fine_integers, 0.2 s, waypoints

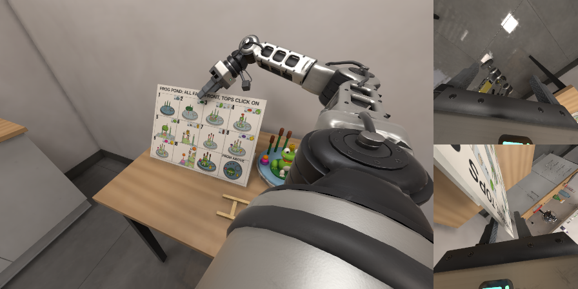R 450 -467 250, 52 54 -66, -23 84 50, 35. L 380 311 187, 0 0 -100, 70 -71 0, 110. Base. Head -53 39. Camera 91 -68 464, 46 -62 -63, -80 -60 0
45037,-46693,25014,-913,24234,7559,3527,37999,31057,18742,29058,11913,50,11000,0,0,0,-9265,6871

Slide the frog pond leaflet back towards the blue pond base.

45096,-46773,24915,-913,24234,7559,7527,38000,31056,18748,29057,11913,51,11000,-2,-6,-3,-9244,6881
